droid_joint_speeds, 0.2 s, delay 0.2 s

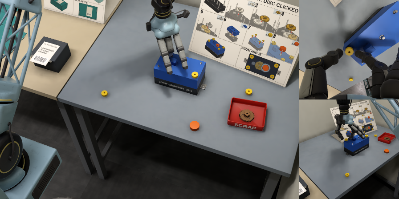R joints -1 44 -30 91 26 52 99, 749 -236 124, 0 0 -100, -73 -69 1, 32, tips 0 -29 176, 30 125 156, 0 26 177, -30 125 156. Torso joints 484. Base. Camera -259 -683 1291, 52 28 -80, 39 -92 -6

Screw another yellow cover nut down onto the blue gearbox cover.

[0.28, -0.07, 0.42, 0.00, -0.39, -0.08, -1.53, 0.78, 0.000, 0.000, 0.000, 0.000, 0.000, 0.000, 0.000, 0.000, 0.000, 0.000, 0.000, 0.000, 0.000, 0.000, 0.000, 0.00]
